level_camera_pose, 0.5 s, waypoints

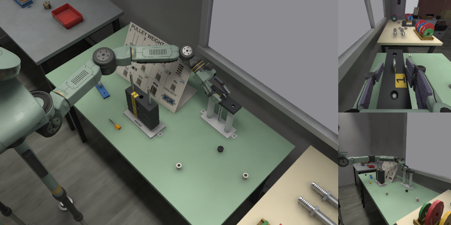R 220 1195 923, 63 42 -65, -72 0 -69, 54. Base. Camera 1418, -1 82 57, 100 1 0
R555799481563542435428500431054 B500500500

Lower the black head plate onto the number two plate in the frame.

R552772481563542435428500431045
